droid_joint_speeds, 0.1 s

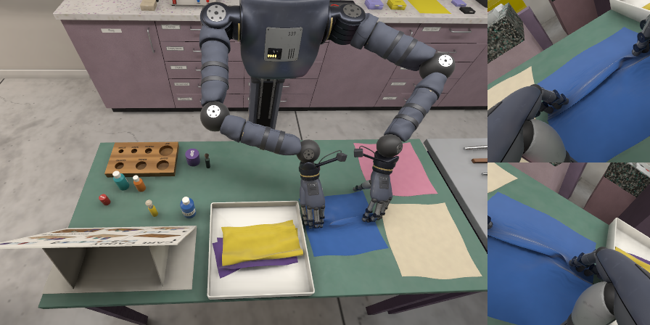R joints 64 6 -87 76 30 -66 84, 589 95 17, -1 18 -98, 100 -1 -1, 96, tips 15 -12 123, 21 106 124, 4 106 125, -13 106 122, -28 103 103. L joints 77 57 -106 98 46 -35 69, 575 262 17, -1 -18 -98, -100 1 0, 96, tips 15 12 123, 21 -105 124, 4 -107 126, -13 -106 121, -28 -103 103. Torso joints 742. Base. Camera 978 -198 826, -59 6 -80, 6 100 3

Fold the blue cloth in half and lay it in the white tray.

[0.00, 0.00, 0.00, 0.00, 0.00, 0.00, 0.00, 0.12, 0.000, 0.114, 0.021, 0.000, -0.070, 0.020, 0.003, -0.041, 0.009, 0.000, -0.017, 0.000, 0.000, 0.000, 0.000, 0.01, 0.03, 0.01, 0.06, -0.01, -0.03, 0.01, 0.00, 0.000, -0.020, 0.010, 0.000, 0.025, 0.012, 0.000, 0.010, -0.001, 0.000, 0.024, 0.000, -0.009, 0.016, 0.014, 0.000, 0.000, 0.000, 0.00]
